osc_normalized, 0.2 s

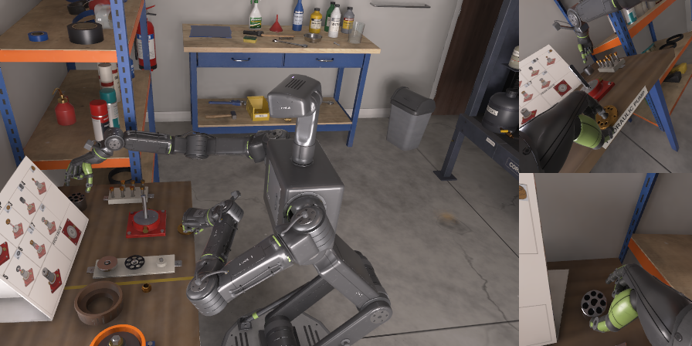R 740 -307 83, 23 39 -89, 85 -52 0, 49, tips 15 3 125, 15 90 125, 6 44 75, -10 40 66, -21 39 60. L 345 -116 8, 18 -25 -95, -84 46 -28, 6, tips 16 -35 123, 15 -67 125, 6 -44 63, -10 -42 57, -22 -41 52. Base. Camera 370 1039 992, -18 -82 -54, -98 17 6

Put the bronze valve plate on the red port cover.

[0.000, 0.000, 0.000, 0.000, 0.000, 0.000, -0.01, 0.000, 0.000, 0.000, 0.000, 0.000, 0.000, 0.000, 0.000, 0.000, 0.000, 0.000, 0.000, 0.000, 0.000, 0.000, 0.000, -0.002, 0.028, 0.000, 0.000, 0.000, 1.00, 0.000, 0.000, 0.000, 0.000, 0.000, 0.000, 0.000, -0.006, -0.004, 0.000, 0.000, 0.000, -0.003, -0.009, -0.009, 0.000, 0.000, 0.000]
